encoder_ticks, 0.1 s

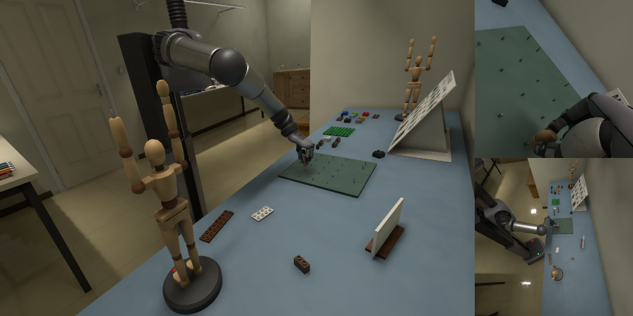R joints 76 39 60 97 -150 -66 119, 497 -153 773, 0 0 -100, 87 -50 0, 1, tips 12 29 105, 14 48 106, 6 37 57, -8 35 51. Torso joints 827. Base. Camera 432 -922 1143, -22 89 -40, 98 19 -12
2910,2495,2733,3155,337,1297,3399,1,12,29,105,14,48,106,6,37,57,-8,35,51,827,0,0,2048

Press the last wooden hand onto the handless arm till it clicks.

2913,2498,2733,3160,339,1295,3397,0,13,34,103,14,42,104,6,37,58,-8,34,51,827,0,0,2048
